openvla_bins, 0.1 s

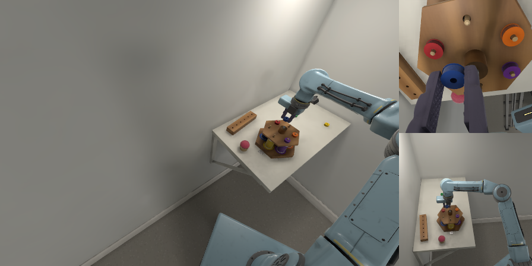R 414 -63 709, -1 64 77, 56 64 -52, 23. Base. Camera 655, 0 -65 -76

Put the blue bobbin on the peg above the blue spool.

116 130 129 128 125 125 0 128 128 128
